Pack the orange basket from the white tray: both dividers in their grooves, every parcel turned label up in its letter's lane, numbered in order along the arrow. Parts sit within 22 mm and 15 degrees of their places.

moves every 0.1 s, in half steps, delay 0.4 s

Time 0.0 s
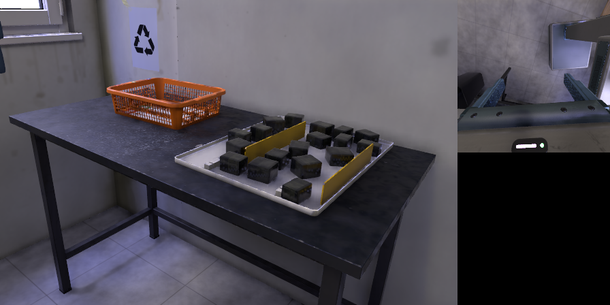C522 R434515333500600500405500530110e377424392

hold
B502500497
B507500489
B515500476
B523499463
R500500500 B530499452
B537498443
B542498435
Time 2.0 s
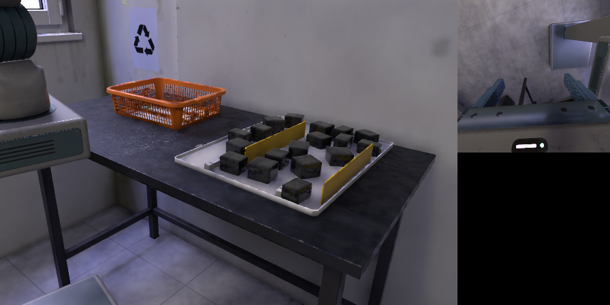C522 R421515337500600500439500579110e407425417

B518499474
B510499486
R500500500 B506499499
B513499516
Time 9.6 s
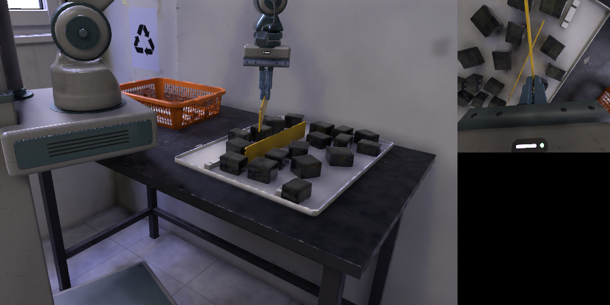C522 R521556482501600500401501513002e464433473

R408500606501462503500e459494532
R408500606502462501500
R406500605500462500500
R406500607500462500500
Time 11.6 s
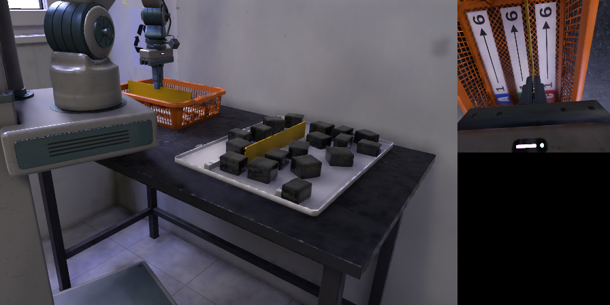C522 R441570559500600500443501418002e436438509

R509534503497500501500e505522529
R506536502
R502536501
R501538498
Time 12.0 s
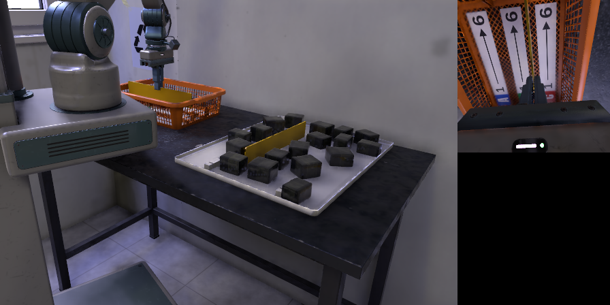C522 R442571559500600501443501418002e436439509

R501536498
R500540500
R500542500
hold
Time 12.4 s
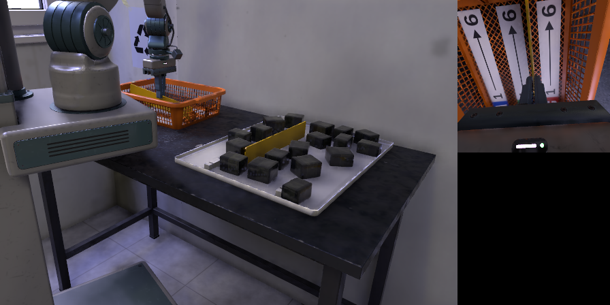C522 R443578559499600500443499418003e438443515

hold
hold
R501512498
R501504498
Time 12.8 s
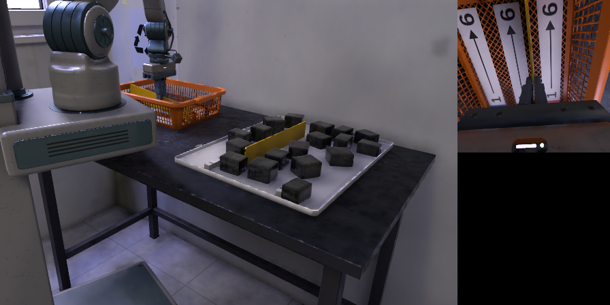C522 R443581559500600500443500418003e438445517

R499498497501498498500
R498496495
hold
R500496500500498500500
hold
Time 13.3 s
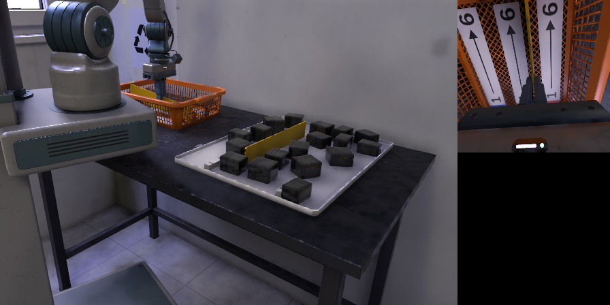C522 R443581559500600500443500418002e438445517

hold
R500500500
hold
R500502500499502502500
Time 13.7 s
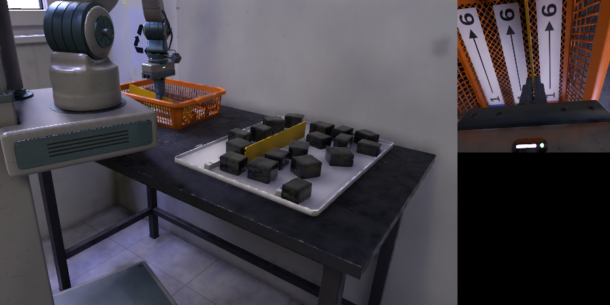C522 R442580559501600500444500417002e437445517

R500506500
R502510501
R500510500
R498512499
R500514500
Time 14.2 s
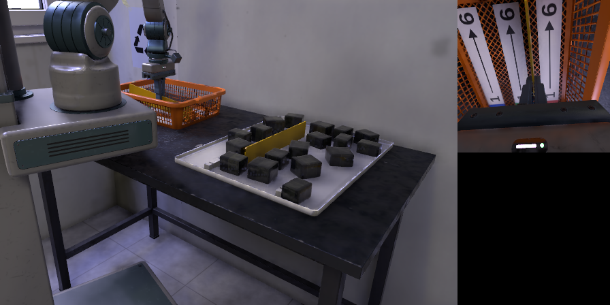C522 R443580559500600500444500417002e437445517

R500514500
R500512500
R498512499
R500514500
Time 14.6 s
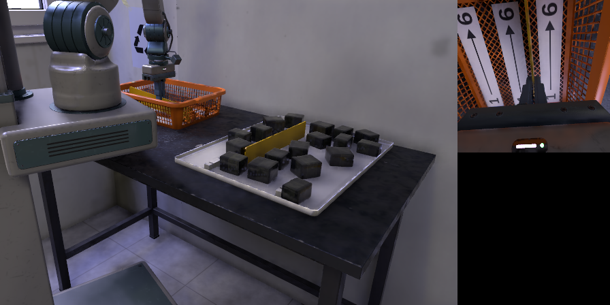C522 R443582559501600499444500417002e437446518

R498514499
R498514499
R498512499
R500500500500500500500
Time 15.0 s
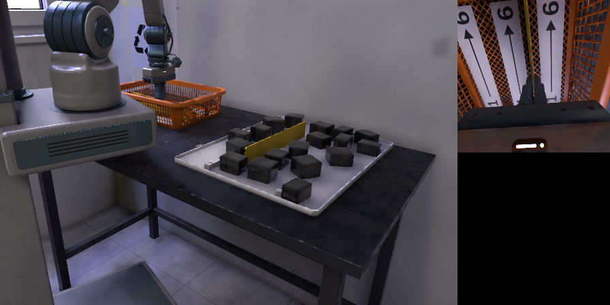C522 R443584559501600499444500417002e437447520

hold
hold
hold
hold
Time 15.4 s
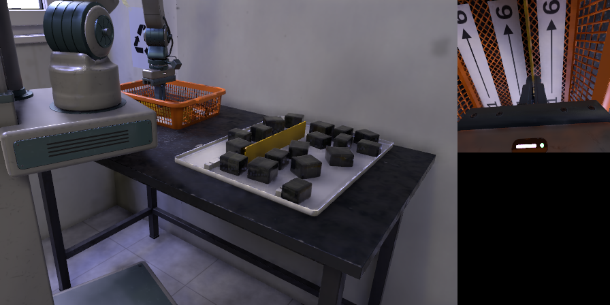C522 R443585559501600499444500417002e437448521

hold
R498500499502500501512
hold
R500496500
R503464497499502502500
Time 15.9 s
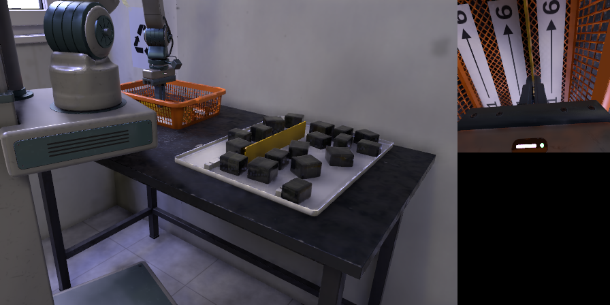C522 R443585559501600499444500417002e438448520

R509424493499504502500
R533404471500516500500
R560412449500530500500
R586446428500544500500
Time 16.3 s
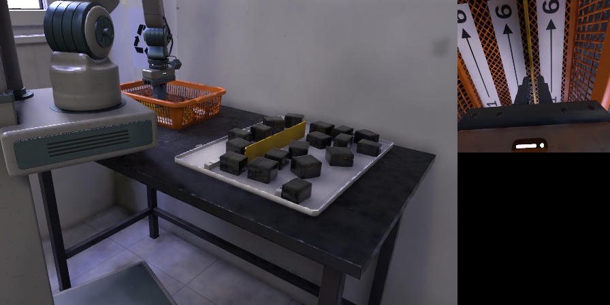C522 R442585559500600500444500417014e438448520

R601480417499552502500
R607504412499556502500
R607510410498556499500
R606510410498556499500
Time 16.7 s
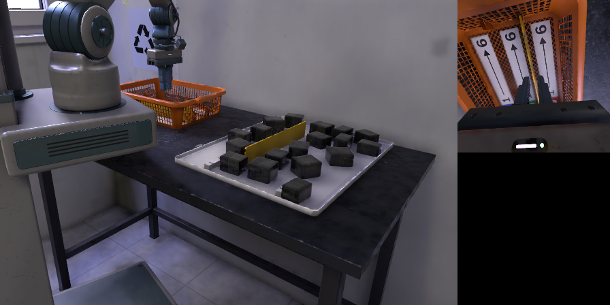C522 R451567552500600500432500427014e439437506

R607508410500556500500
R607508410500556500500e545506473
R607508410500554500500e546510478
R605508412498554499500
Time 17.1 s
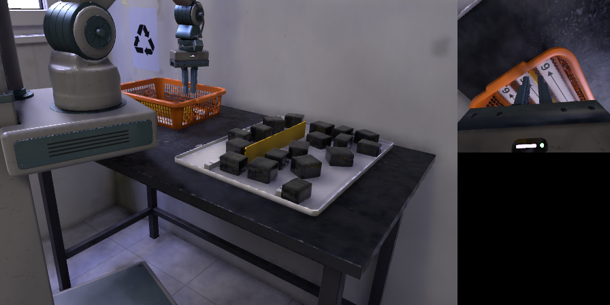C522 R472567534499600500409499458014e447434496

R607510410498556499500
R607508410500556500500
R607508410500556500500
R607508410500556500500
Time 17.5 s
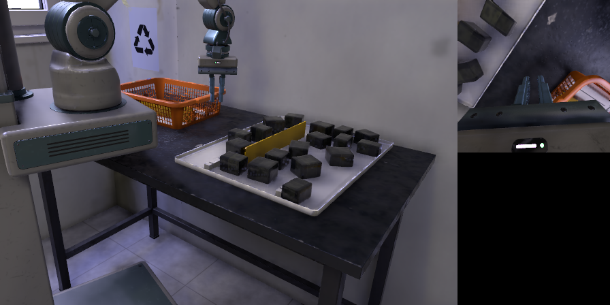C522 R494569516499600501400499496014e456435490

R607512412498554499500
R592518424498548499500
R572526438500538500500
R542522464501522498500
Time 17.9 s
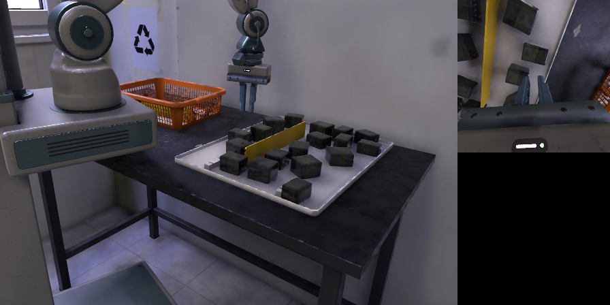C522 R516571498499600501407498536014e468439485

R516510484
R502500501
R499500502500500500500
hold
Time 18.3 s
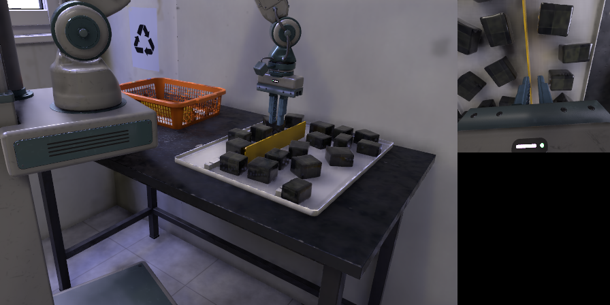C522 R534575483498600501422498563014e480446481

R498502499
R497516503498500499500
R499536504
R501544504
